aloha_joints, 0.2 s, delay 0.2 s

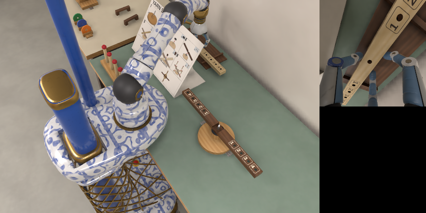R joints -23 62 9 59 -9 60 32, 600 282 38, -1 0 -100, 100 0 -1, 56, tips 0 -35 147, 32 18 146, -32 18 146. Torso joints 585. Base. Camera -178 -639 1103, 29 51 -81, 85 -52 -2
[-0.403, 1.086, 0.160, 1.021, -0.158, 1.054, 0.558, 0.39, 0.000, -0.035, 0.147, 0.032, 0.018, 0.146, -0.032, 0.018, 0.146, 0.585, 0.000, 0.000, 0.000]

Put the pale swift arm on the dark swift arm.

[-0.403, 1.086, 0.160, 1.022, -0.158, 1.053, 0.558, 0.22, 0.000, -0.023, 0.143, 0.018, 0.011, 0.142, -0.018, 0.010, 0.143, 0.585, 0.000, 0.000, 0.000]
